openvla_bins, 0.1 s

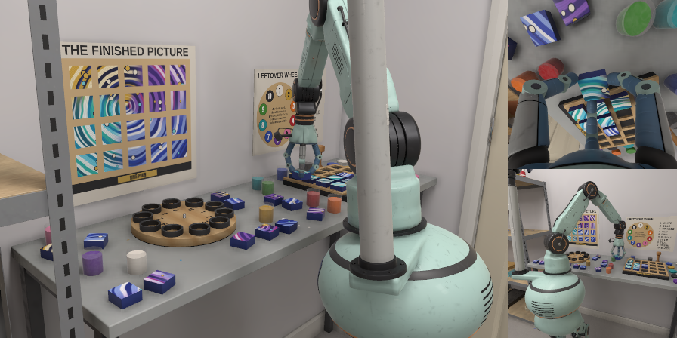R 152 5 1428, -2 97 23, 13 -23 96, 49, tips 0 -33 146, 28 16 146, -28 15 146. Base. Camera 1297, 2 -97 -25

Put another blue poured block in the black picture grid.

139 123 147 128 124 127 61 128 128 128 128 128 128 128 128 128 128 128 128
